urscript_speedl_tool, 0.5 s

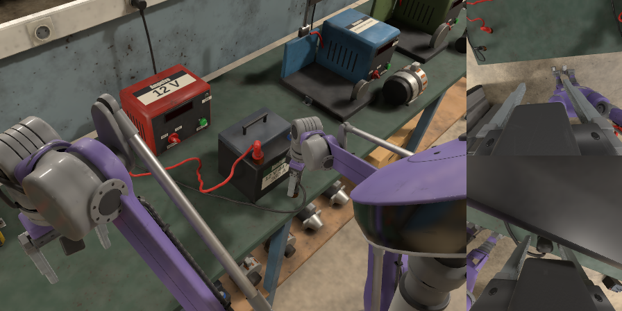R 218 966 794, 0 100 0, 47 0 88, 57. L -232 575 317, 0 100 0, 74 0 67, 80. Camera 1010, 2 72 69, 100 -2 0

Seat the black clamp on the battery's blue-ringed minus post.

speedl(in_tool([0.000, 0.000, 0.000, 0.00, 0.00, 0.00]), a=5) # right
rq_move(255) # right
speedl(in_tool([0.000, 0.000, 0.000, 0.00, 0.00, 0.00]), a=5) # left
rq_move(0) # left
